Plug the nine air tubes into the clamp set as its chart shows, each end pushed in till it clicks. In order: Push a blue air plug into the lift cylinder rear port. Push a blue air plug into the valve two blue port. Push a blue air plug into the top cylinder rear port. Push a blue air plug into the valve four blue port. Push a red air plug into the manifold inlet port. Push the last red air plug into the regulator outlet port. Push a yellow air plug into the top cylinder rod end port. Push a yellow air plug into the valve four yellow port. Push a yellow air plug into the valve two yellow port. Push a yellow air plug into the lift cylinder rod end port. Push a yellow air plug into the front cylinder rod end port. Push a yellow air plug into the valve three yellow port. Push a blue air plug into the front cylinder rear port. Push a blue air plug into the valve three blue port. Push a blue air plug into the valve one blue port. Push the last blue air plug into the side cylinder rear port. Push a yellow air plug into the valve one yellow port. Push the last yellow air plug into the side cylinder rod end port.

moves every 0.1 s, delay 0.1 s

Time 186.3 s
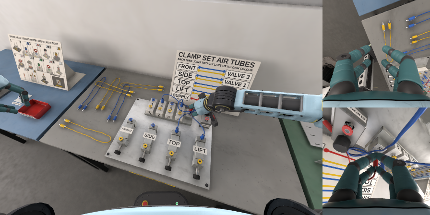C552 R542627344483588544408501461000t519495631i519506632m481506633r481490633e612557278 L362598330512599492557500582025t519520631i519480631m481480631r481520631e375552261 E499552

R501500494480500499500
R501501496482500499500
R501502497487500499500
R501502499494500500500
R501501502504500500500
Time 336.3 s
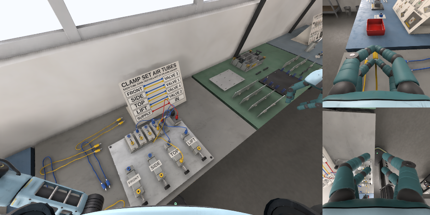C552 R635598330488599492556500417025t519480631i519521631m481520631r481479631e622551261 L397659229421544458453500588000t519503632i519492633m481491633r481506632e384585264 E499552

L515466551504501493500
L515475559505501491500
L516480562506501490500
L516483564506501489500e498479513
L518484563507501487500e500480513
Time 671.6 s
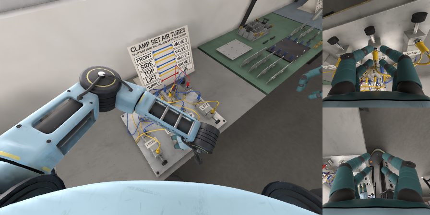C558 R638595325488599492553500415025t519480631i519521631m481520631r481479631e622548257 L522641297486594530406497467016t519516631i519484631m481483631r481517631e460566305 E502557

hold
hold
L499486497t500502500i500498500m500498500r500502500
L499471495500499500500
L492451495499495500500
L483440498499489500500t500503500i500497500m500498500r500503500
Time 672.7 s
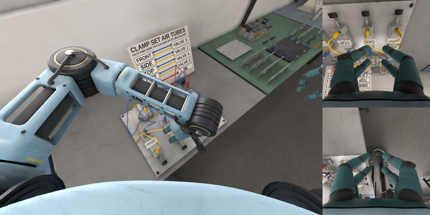C558 R638595325488599492553500415025t519480631i519521631m481520631r481479631e622548257 L510615298481596522420498440025t519521631i519479631m481479631r481521631e446552309 E502557

L452481514497466497500e451481499
L446484516497466497500
L441486518498466496500
L435487519498466496500
L431489520499467496500
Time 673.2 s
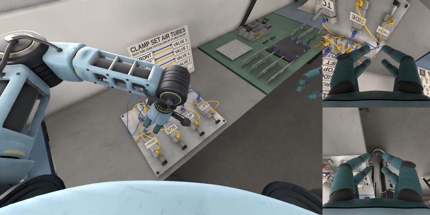C558 R638595325488599492553500415025t519480631i519521631m481520631r481479631e622548256 L490607305480598508457498410026t519521631i519479631m481479631r481521631e422547307 E502557

L427489521499467497500
L424490521499467497500
L421490522500466497500
L419491522500466496500
L418491522501467496500
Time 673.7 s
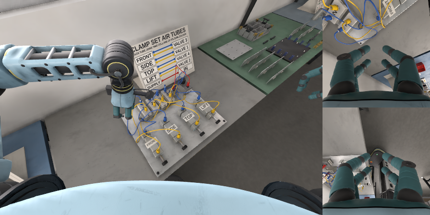C558 R639595325488599492553500415025t519480631i519521631m481520631r481479631e622548257 L460603314485599498503498400026t519521631i519479631m481479631r481521631e393548291 E502557

L418491521501467496500e457503447
L418492521502467497500e465501449
L418494521502467497500
L420496520503467497500
L422497519503467498500
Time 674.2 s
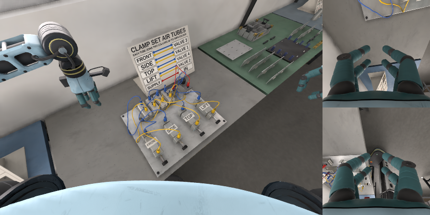C558 R639595325488599492553500415025t519480631i519521631m481520631r481479631e623548257 L428600324494600494548498412026t519521631i519479631m481479631r481521631e377549270 E502557

L425498518503466498500
L428499517504466498500
L433500515504466499500
L437501513504467499500
L443501511505467500500
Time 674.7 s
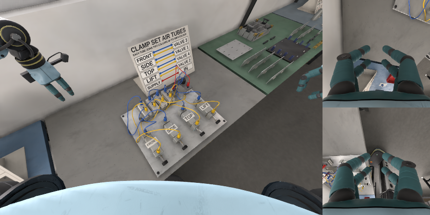C558 R639595325488599492553500415025t519480631i519521631m481520631r481479631e623548257 L402599332500600497580498440026t519521631i519479631m481479631r481521631e374551262 E502557

L447501510505467500500
L453502508505467500500
L458502507505467500500
L464503506505467501500
L469503504505467501500
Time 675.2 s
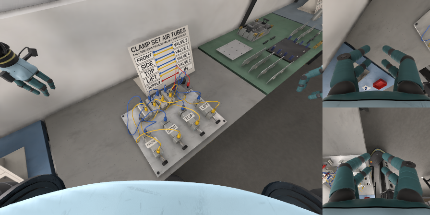C558 R639595325488599492553500415025t519480631i519521631m481520631r481479631e623548257 L381600337502600503598499483026t519521631i519479631m481479631r481521631e373552259 E502557

L475504502505469502500
L480504501504473501500
L486504500504478501500
L491504499503484501500
L495503499
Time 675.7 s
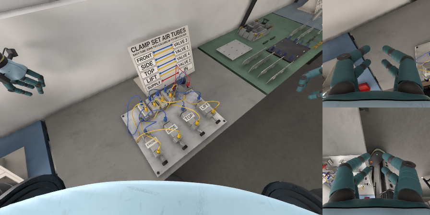C558 R639595325488599492553500415025t519480631i519521631m481520631r481479631e623548257 L370602339498600510596499527026t519521631i519479631m481479631r481521631e373552256 E502557

L498501499501496501500
hold
hold
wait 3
L501500498
hold
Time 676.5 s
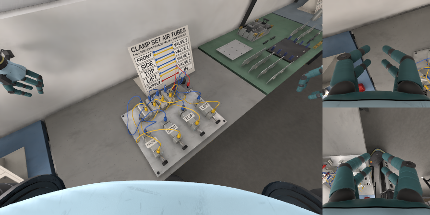C558 R639595325488599492553500415025t519480631i519521631m481520631r481479631e623548257 L369602339497599511595500532026t519521631i519479631m481479631r481521631e373552256 E502557

hold
hold
hold
hold
hold
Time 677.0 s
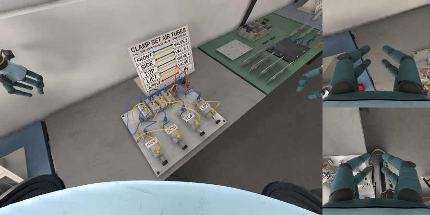C558 R639595325488599492553500415025t519480631i519521631m481520631r481479631e623548257 L369603339497599511595500532026t519521631i519479631m481479631r481521631e373552256 E502557

hold
hold
hold
hold
hold
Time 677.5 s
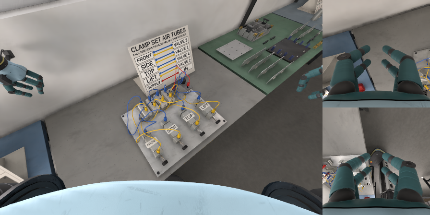C558 R639595325488599492553500415025t519480631i519521631m481520631r481479631e623548257 L369603339497599511595500532026t519521631i519479631m481479631r481521631e373552256 E502557

done
